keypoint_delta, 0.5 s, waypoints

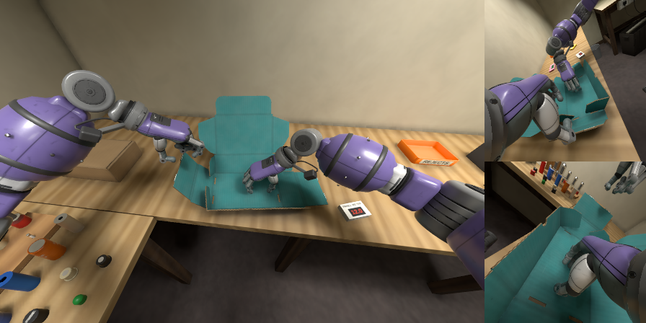R 60 457 311, 0 100 0, -100 0 0, 45, tips 16 17 124, 21 77 125, 4 76 125, -12 77 121. L -154 312 307, 8 100 2, -97 8 -21, 26, tips 16 -18 107, 16 -75 108, 6 -43 74, -10 -40 66. Base. Head 0 46. Camera 475, 0 72 69, 100 0 0

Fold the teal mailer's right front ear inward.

R501516499483500500513499499t496507500i500501501m501501500r500500500 L500501502441505487559495512t499527517i504470516m498446551r497457556 E500500
